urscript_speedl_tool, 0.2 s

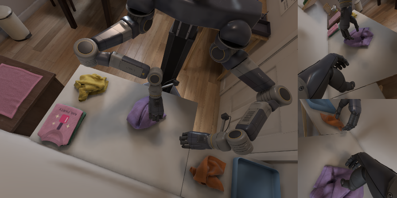R 98 727 249, 0 100 6, 16 6 -98, 44, tips 15 17 124, 21 76 125, 4 77 125, -13 77 122, -27 79 110. L 262 691 95, 9 100 -2, 97 -9 -21, 55, tips 15 -12 124, 21 -82 125, 4 -82 125, -13 -82 122, -28 -85 109. Base. Camera 1615, 7 91 41, 100 -7 0

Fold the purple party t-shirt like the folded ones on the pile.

speedl(in_tool([0.118, -0.077, 0.046, -0.25, -0.06, -0.45]), a=5) # right
rq_move(135) # right
set_thumb([0.000, 0.000, 0.000]) # right
set_index([0.000, 0.000, 0.000]) # right
set_middle([0.000, 0.000, 0.000]) # right
set_ring([0.000, 0.000, 0.000]) # right
set_little([0.000, 0.000, 0.000]) # right
speedl(in_tool([0.000, 0.000, 0.000, 0.00, 0.00, 0.00]), a=5) # left
rq_move(107) # left
set_thumb([0.000, 0.000, 0.000]) # left
set_index([0.000, 0.000, 0.000]) # left
set_middle([0.000, 0.000, 0.000]) # left
set_ring([0.000, 0.000, 0.000]) # left
set_little([0.000, 0.000, 0.000]) # left
set_base([0.000, 0.000, 0.00])
